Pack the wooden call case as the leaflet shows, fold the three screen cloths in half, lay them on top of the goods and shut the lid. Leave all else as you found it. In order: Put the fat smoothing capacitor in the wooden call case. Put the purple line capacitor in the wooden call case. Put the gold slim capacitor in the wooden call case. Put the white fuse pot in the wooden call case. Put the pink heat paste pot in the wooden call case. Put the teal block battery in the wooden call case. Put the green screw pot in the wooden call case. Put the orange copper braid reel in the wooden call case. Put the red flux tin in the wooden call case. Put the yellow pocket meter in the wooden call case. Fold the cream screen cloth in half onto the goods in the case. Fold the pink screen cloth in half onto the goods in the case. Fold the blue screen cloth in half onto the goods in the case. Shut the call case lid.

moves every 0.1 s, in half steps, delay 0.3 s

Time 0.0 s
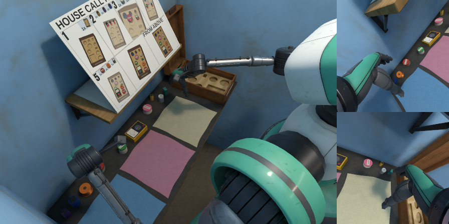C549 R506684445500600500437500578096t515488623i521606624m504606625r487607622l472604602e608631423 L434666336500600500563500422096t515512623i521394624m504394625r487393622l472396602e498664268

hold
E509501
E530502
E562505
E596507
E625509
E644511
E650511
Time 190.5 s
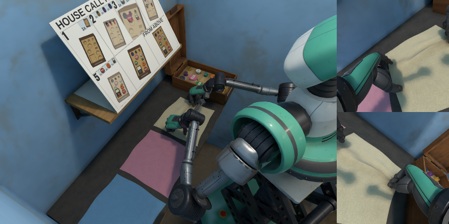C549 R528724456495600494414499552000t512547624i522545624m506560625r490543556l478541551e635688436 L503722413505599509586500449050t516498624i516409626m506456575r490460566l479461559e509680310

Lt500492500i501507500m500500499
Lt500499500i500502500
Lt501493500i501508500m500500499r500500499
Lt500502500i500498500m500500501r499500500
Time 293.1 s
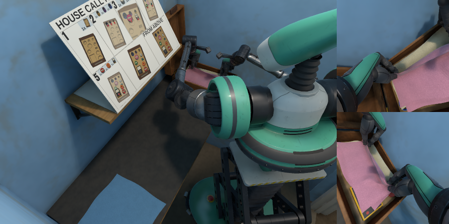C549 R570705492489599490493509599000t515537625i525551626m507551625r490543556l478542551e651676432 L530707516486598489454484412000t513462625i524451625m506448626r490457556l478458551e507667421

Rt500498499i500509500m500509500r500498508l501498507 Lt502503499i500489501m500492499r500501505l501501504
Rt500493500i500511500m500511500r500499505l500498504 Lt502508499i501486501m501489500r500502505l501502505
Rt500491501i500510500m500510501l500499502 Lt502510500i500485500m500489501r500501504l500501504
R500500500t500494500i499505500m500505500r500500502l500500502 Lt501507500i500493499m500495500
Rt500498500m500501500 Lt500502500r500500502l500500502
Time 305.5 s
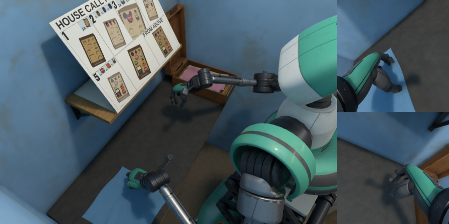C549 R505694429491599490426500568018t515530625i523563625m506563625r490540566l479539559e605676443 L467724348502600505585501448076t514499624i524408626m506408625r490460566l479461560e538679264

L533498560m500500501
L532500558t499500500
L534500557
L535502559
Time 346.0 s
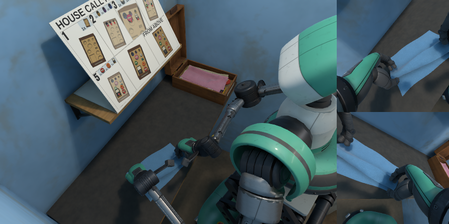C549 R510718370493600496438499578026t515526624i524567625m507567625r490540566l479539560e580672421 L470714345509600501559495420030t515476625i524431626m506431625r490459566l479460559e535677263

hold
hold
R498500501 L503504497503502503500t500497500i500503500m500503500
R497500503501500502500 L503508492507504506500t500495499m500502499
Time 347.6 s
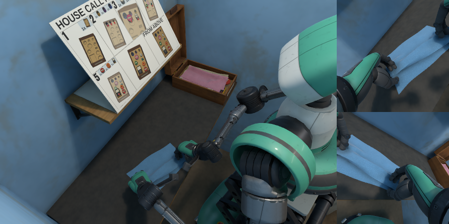C549 R509723371491600499437495578026t515526624i524567625m507567625r490540566l479539560e584678418 L471723342503600509556506417024t515473625i524434626m506433625r490459566l479460559e545680263

Rm499500501
hold
Li500499500
Rm500501501
Rt500503500i500498500m500498500 L500500500502500499500t500497500i500503500m500503500
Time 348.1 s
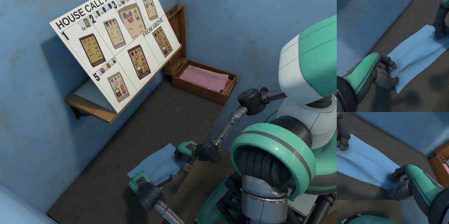C549 R509723371490600499437494578026t515526624i524567625m506567625r490540566l479539560e585680417 L471724342503600509556506417024t515473625i524434625m506434625r490459566l479460559e545680263

R500500500503500501500t500505500i500496500m500495500 L500500500503500501500t500494500i500505500m500505500
R500500500506500504500i500496500 L498500501506500504500i500505500m500505500
Rt500504500i500495500m500495500 L499500503t500495500i500506500m500505500
R500500500503500503500t500504500i500495500m500495500e509510494 L497500503503500503500t500495500i500505500m500505500
Rt500504500i500495500m500495500e511514491 L496498506t500495500i500506500m500505500
R499502503t500504500i500495500m500494500 L498500505t500495500i500506500m500505500
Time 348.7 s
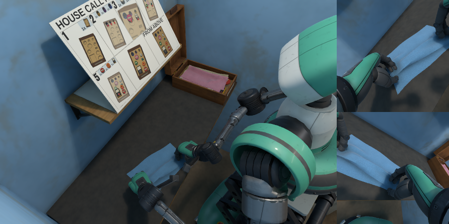C549 R509723371489599501437492577019t515530624i524564625m506564625r490540566l479539560e585680417 L470723342502599511556509417016t515468625i524438626m506438625r490459566l479460559e546680263

Rt500504500i500495500m500494500 L498500505t500495500i500506500m500505500
Rt500504500i500495500m500494499 L497500503t500495500i500506500m500505500
R500502500t500504500i500495500m500494499 L497500503t500494500i499506499m500505500
R500502500t500505500i500495500m500499499 L497500503t500494500i499505499m500505500
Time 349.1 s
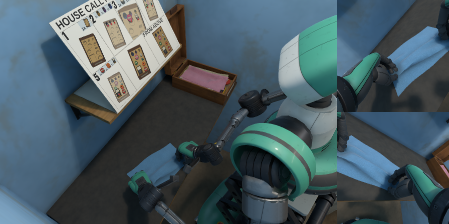C549 R509723371488599503437490577010t515534624i524559625m506560626r490540566l479539560e586681416 L470723343500599513556511418005t515464625i524444626m507443625r490459566l479460559e547681263

Rt500505500i500494500 Lt500494500m500506500
R501500502t500506500i500494499 L499500503t501494498i499504499m499503499
Rt500507500 Lt501485495i498508497m499507496r500500498l500500498
Rt500507499 L500500500t502479492i496511495m498510494r500500497
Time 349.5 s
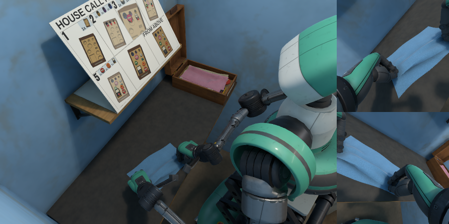C549 R508723371488599503437490577000t515538625i524552626m506555626r490540566l479539560e586681416 L469723344500599513556511418000t515459626i524450626m507449626r490459566l479460559e546681264

R498500501t501508497i498495498m500497499l500500499 Lt502478492m499510495l500500497
Rt501516494i497492497m499492497r500500498l500500498 Lr500500497
Rt502520492i496490496m499490496r500500497l501500497 Lr500500497l501499498
Rr500500497 Ll501499498
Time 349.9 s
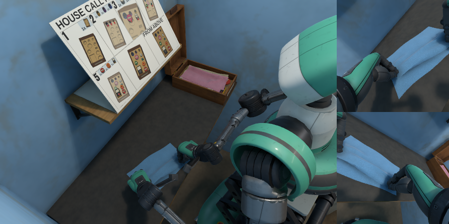C549 R508723372488599503437490577000t515542626i525549625m506556625r490540566l479539560e586681416 L469723344500599513556511418000t514457625i524453625m506451625r490459564l479460558e545681264

Rr500500497l501501497 Lr500500497l501499498
Rr500500497 Ll500500498
Rr500500497l500500498 Lr500499497l500500498
Rr500500497l500500498 Lr500499497l500500498
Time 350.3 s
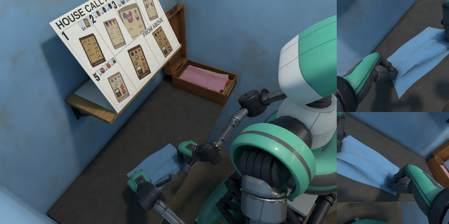C549 R508723372488599503437490577000t514547624i525546624m506553625r490540563l479539557e586681416 L469723344500599513556511418000t514458626i523453624m507451625r490459561l479459555e545681264

Rl500500498
Rr500501498l500501498 Lr500499498l500499499
Rt503516494i496493497 L500498500t503479492i498508497
R500496500t502505498i498501500m500501499r500500501l500500501 L500494500t502490496i501496501m499499498r500500501l500500501
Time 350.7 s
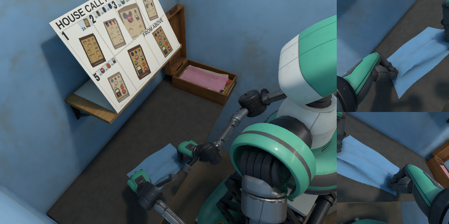C549 R508723372488599503437490577000t514547624i525546624m506553625r490540559l479540553e586681416 L469723344500599513556511418000t514458626i523453624m507452625r490459557l479459552e545681264

R500490500t501483501i501517502m501516501r500500504 L500490500t501512500i503482503m501482501r500501504l500501503
R500486500t501470501i500531501m501522501l500499505 L500486500t500525500i502472501m501475501r500502508l501502507
R500484500t502472501i500529500m500523501r499502505l500500504 L501482502t501525501i500472500m501475501r500501505l500501504
R499482503t500480499i499519499m500514500r499501504l500500503 L501480502t500520499i499482498m499483499
R497482503i499507499r500500502l500500502 L501482502i499491498r500500502l500500502
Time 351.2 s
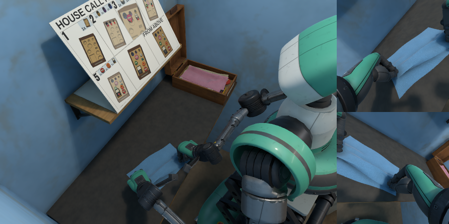C549 R508723372488599503437490577000t514546624i524548625m506554624r490540559l479540553e586681416 L469723344500599513556511418000t515457625i524451625m507449625r490458557l478459552e545681264

R497486503r500500502 L501482502
R497490503r500499501l500500501 L499484503r500500502
R497492503l501500501 L499488503r500500502
R497494503 L501492502
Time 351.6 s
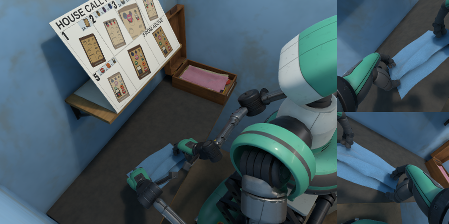C549 R508719372488599503437490577049t515515624i524579626m506580625r490541565l478540558e585680416 L469719344500599513556511418049t515485625i524422626m507420625r490460563l478460557e545680263

hold
L500498500l500501501
hold
hold
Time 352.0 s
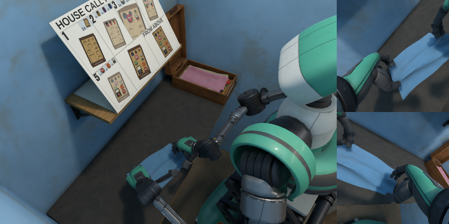C549 R507717373488599503437490577052t515514624i524580625m506580625r490540566l479539559e585680417 L469716345500599513556511418052t515486624i524420625m507419625r490460566l478460559e544680263

R497492503500498500500t500505500i500495500m500495500 L495498504500498500500t500495500i500505500m500505500
R493488509 L491496510
R484486519501496502500t500505500i500495500m500495500 L483494518503496501500t500495500i500505500m500505500
R475490528503494503500t500504500i500496500m500496500 L476494525503494503500t499500500i499500500m499500500
R467494535504492505500t500504500i500498500 L466496533503492503500t500495499i499502500m500502500r500500499l501499499
R461498542504490505500t500501500i500499500 L461500537503490503500t500499500i500502500l501500500
